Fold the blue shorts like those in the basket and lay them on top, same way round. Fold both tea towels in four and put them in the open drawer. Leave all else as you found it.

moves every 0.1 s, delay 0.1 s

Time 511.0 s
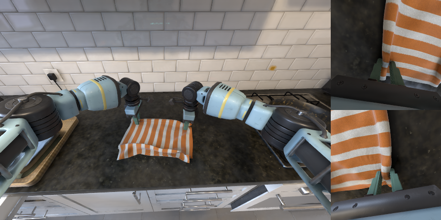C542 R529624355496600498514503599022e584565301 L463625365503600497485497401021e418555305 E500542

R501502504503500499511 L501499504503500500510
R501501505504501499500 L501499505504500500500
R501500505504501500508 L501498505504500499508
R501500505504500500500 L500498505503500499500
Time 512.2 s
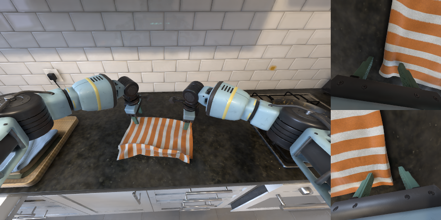C542 R529621361499599516515484598066e587563300 L464621370506599515485516402066e413552303 E500542

L500500501501500500500
L500501500
hold
R500500500500500500494 L499500500500500500494
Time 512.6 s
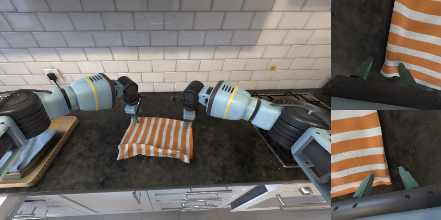C542 R529621361499598518515482597066e587563300 L464621370506598517485517403066e412552303 E500542

R500502499499500500500 L499502499499500500500
R500503498498500500494 L499504498498500500493
R499504498497500500500 L500505497498500500500
R499504499498500500493 L500505497498499500494
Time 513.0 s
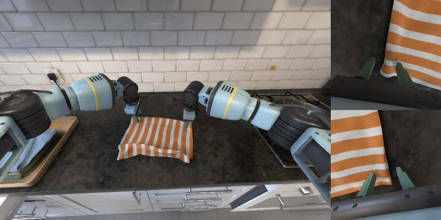C542 R529622361499599516515484598054e587563300 L464622370506599515485516402054e413552303 E500542

R499504498498500501500 L499505497497499500500
R500504498498500501496 L499504497497500500495
L500503497
R500501498500500500496 L500502498501500500496
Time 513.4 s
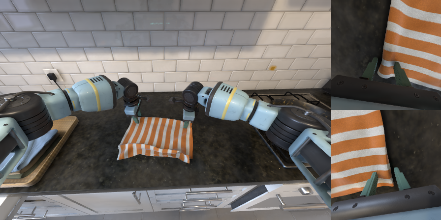C542 R529623360498599513515487598043e586564300 L464623369506599512486512402043e413554303 E500542

R500501498501500499500
R500501498501500499496 L499500498502500500496
R500500499501500500500
R500500499502500500496 L500500499501500500496
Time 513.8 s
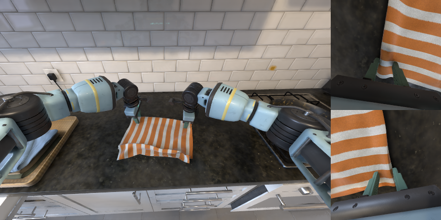C542 R529623359499599514515486598035e587564300 L463624368506599514486515402035e411553303 E500542

R500501498 L501500499501500500500
R500501498501500500494 L500500498502500500494
R499500498501500500500
R499500499502500500497 L500500498501500499497
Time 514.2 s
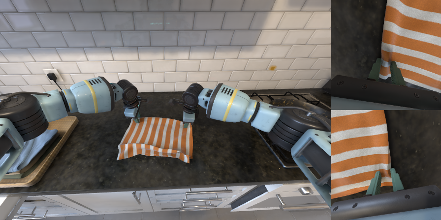C542 R529623359499599516515484598025e588564300 L464624367506599516485517402025e410553303 E500542

R500500499503500500500 L500500499503500499500
R500500498504500499496e505497499 L500500499505500499496
R500500498505500499500e506496499 L500500498505500500500
R500500499506500499496 L500500498505500499497
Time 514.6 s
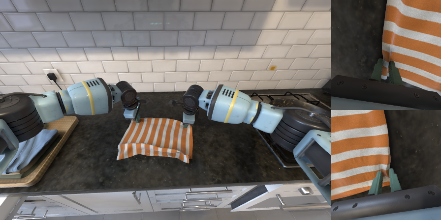C542 R529623358500598522515479597018e590563299 L464624367507598521486522403018e407553301 E500542

R500500499506500499500 L500500499505500499500
R500500499505500500500 L500499499505500499500
R500500499 L499500499503500500500
hold
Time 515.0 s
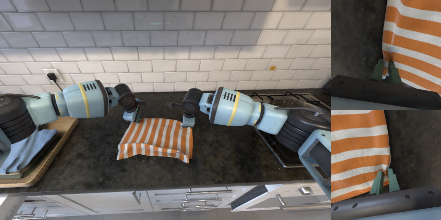C542 R529623357501596529515471595014e592563298 L463623366508596528486529405015e404552300 E500542

hold
hold
R500501500500500499495 L500500499501500500494
R500501499501500499493
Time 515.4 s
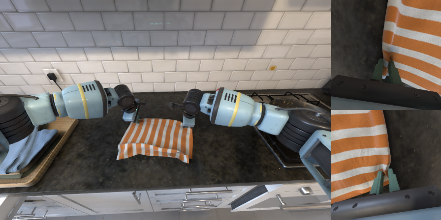C542 R529623357501596529514471595008e592563299 L463623366508595529486530406009e403552300 E500542

L500501499501500500497
R499501499501499500495 L500502498500500499495
R499501499 L500502498500500500500
L499502498500500500500
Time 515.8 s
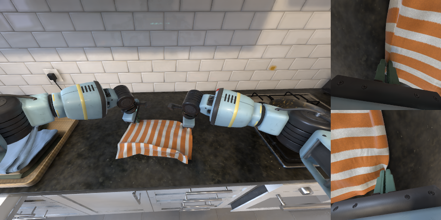C542 R529623357501595531513469594002e592563298 L463623365508595530486531406007e403552300 E500542

R500501499
L499502499500500500500
hold
hold
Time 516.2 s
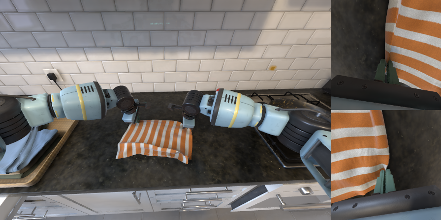C542 R529623357501595531513469594002e592563298 L463623365508595531486532406007e402552300 E500542

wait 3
R500499500 L500499500499500500500
R500497500499500500500 L500497501498500500500
R500493500498499501500 L500494502497499500500e503493501
R499490501498499501500 L500491502
